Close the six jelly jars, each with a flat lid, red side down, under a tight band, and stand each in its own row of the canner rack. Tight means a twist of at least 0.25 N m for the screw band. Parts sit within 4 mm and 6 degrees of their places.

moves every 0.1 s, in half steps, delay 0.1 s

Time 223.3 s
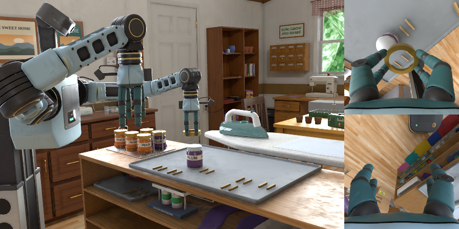C508 R471536472500600500500500600112t519434631i519566631m481566631r481434631e415513431 L514570603500600499503499400055t519535630i519464631m481464631r481535631e455532648

L511494563500406500500
L506498542500440502500
hold
L497500507502490500500
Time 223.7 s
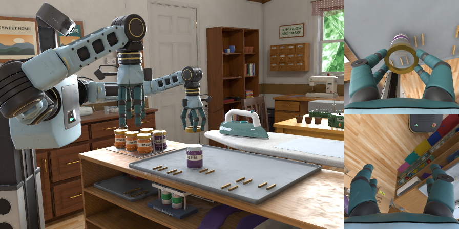C508 R471536472500600500500500600112t519434631i519566631m481566631r481434631e415513431 L516569612500600499551499414055t519535630i519464631m481464631r481535631e453532652

hold
L498498500
hold
L498514500
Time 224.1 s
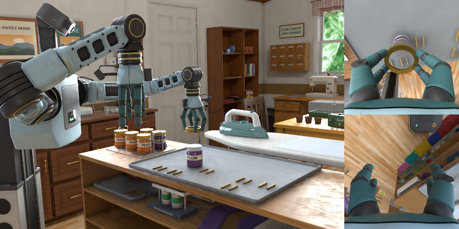C508 R471536472500600500500500600112t519434631i519566631m481566631r481434631e415513431 L516569613500600500553500415055t519535630i519464631m481464631r481535631e453532652

L498544500
L498574500
L498590500
L498582500
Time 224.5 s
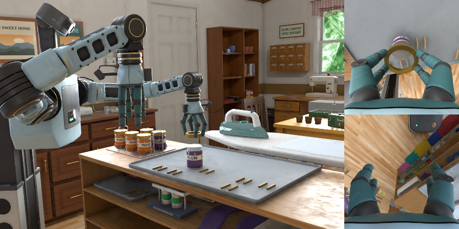C508 R471536472500600500500500600112t519434631i519566631m481566631r481434631e415513431 L516577613500600500553500415055t519535630i519464631m481464631r481535631e452534653

L496562501
L498536500500506500500
L498516500500516500500
L498506500500532500500
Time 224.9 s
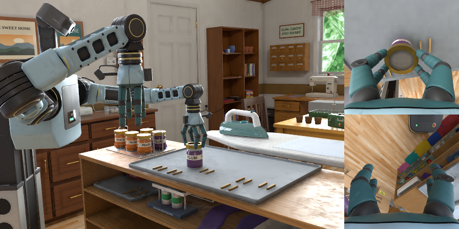C508 R471536472500600500500500600112t519434631i519566631m481566631r481434631e415513431 L516587612500600500552500414054t519535630i519464631m481464631r481535631e451539653

L499506502500554500500e500494500
L499506502500582500500
L499506502500610500500
L499506502500630500500
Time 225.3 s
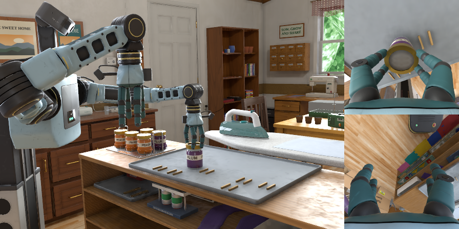C508 R471536472500600500500500600112t519434631i519566631m481566631r481434631e415513431 L516587612500600500521500402054t519535630i519464631m481464631r481535631e452538652

L499506502500640500500
L499506502500644500500e499496502
L499506502498644500500
L499506502498646500500
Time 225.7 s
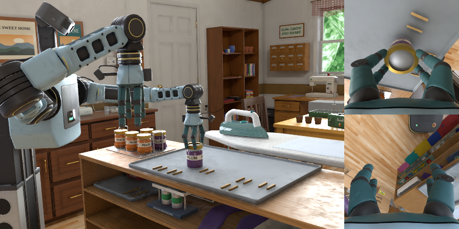C508 R471536472500600500500500600112t519434631i519566631m481566631r481434631e415513431 L516587612500600501446501416054t519535630i519464631m481464631r481535631e452538653

L499506502498646500500e500490502
L499506502500646500500
L499506502500644500500
L499506502500644500500i501542484m501543483r501458484
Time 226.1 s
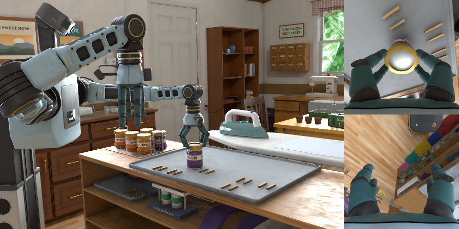C508 R471536472500600500500500600112t519434631i519566631m481566631r481434631e415513431 L516587612500600500402500483054t519535630i519464631m481464631r481535631e452536653

L499506502500644500500
L499506502500644500500
L499506502500644502500i501542484m501542484r501458484e500492500
L499506502500646502500i501542484m501542484r501458484
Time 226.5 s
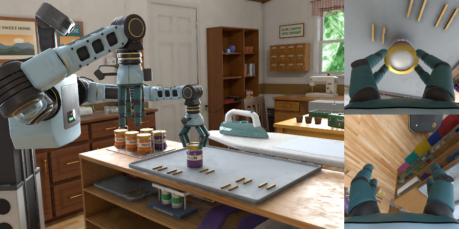C508 R471536472500600500500500600112t519434631i519566631m481566631r481434631e415513431 L516587612501600500420501560054t519535630i519464631m481464631r481535631e451536653

L499506502500646502500i501542484m501542484r501458484
L499506502500646500500i501542484m501542484r501458484
L498506500500644500500i501542484m501543484r501458484
L498506500500644500500t499473493i501542484m501543484r501458484
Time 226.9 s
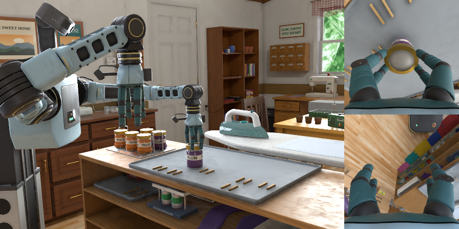C508 R471536472500600500500500600112t519434631i519566631m481566631r481434631e415513431 L516588612500600500490500599054t519535630i519464631m481464631r481535631e451535653

L498506500500644500500i501542484m501542484r501458484e503494497
L499506502502644500500i501542484m501542484r501458484
L497506503502644500500i501542484m501543483r501458484
L496506501502646500500i501542484m501542484r501458484
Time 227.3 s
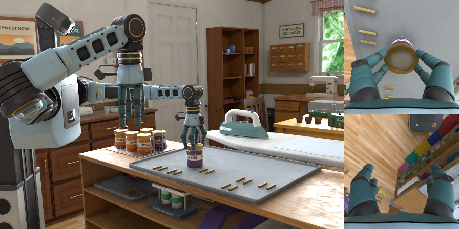C508 R471536472500600500500500600112t519434631i519566631m481566631r481434631e415513431 L517588612500600500566500575054t519535630i519464631m481464631r481535631e451534654

L498506500500646500500i501542484m501542484r501458484
L499506502500638500500i501542484m501542484r501458484
L497506503500622500500i502542484m501542484r502458484e500496500
L497506503502592500500i502542484m502542483r502458484
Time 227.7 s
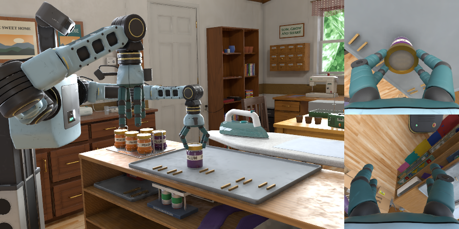C508 R471536472500600500500500600112t519434631i519566631m481566631r481434631e415513431 L517588612500600499600500505054t519535630i519464631m481464631r481535631e452534654

L497506503502556500500i502542484m502542484r502458484
Li502542484m502542484r502458484
Li502542484m502542484r502458484
Li502542484m502542484r502458484
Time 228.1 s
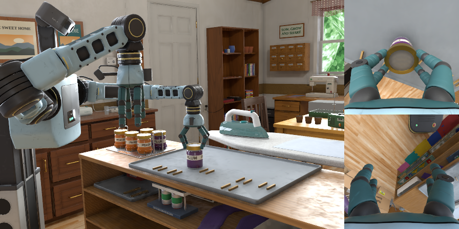C508 R471536472500600500500500600112t519434631i519566631m481566631r481434631e415513431 L516588612500600500596500473054t519535630i519464631m481464631r481535631e452533654

Li502542484m502542484r502458484
Lt500479496i501533490m501533490r501467490
L497502503t500493499i500512498m500512498r500488498
L496500501t500501500i500499500m500499500r500501500
Lt500503500i500497500m500497500r500503500
L498500500500498500500t500505500i500495500m500495500r500504500
L498500500500492500500t499506500i500494500m500494500r500506500
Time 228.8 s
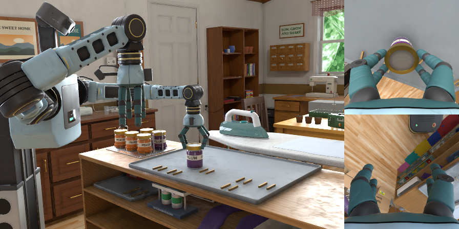C508 R471536472500600500500500600112t519434631i519566631m481566631r481434631e415513431 L516588612500600500596500473060t519538630i519462631m481462631r481538631e452533654

L498498500500482500500r500506500
L496498501500460500500t500502501i500498500m500497500r500503500
L497498503500436500500t500500501m500499500
L499498502500406500500
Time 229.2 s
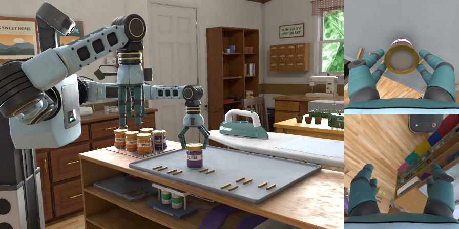C508 R471536472500600500500500600112t519434631i519566631m481566631r481434631e415513431 L516588612500600500599500486070t518543631i519457631m481457631r481543631e452533654

L499498502500382500500r500499500e501500498
L498498500500366500500
L498500500500360500500
L498500500500358500500
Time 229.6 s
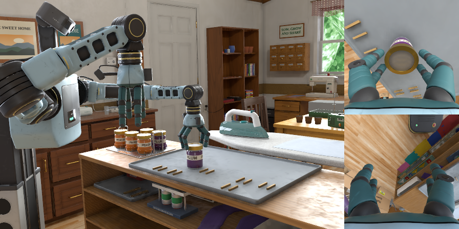C508 R471536472500600500500500600112t519434631i519566631m481566631r481434631e415513431 L516588612500600500587500550069t519543631i519457631m481457631r481543631e451534654

L498500500500360500500e501502498
L498500500500360500500
L498498500500360500500
L496498501500358500500
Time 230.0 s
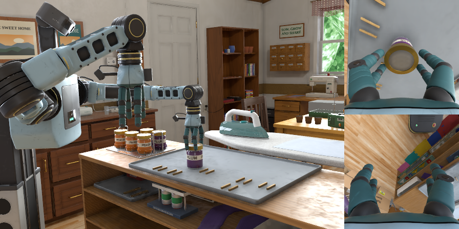C508 R471536472500600500500500600112t519434631i519566631m481566631r481434631e415513431 L516588612500600500524500597069t519543631i519457631m481457631r481543631e452534653

L496500501500358500500
L498500500500358500500e500502498
L498500500500358500500
L498498500500360500500
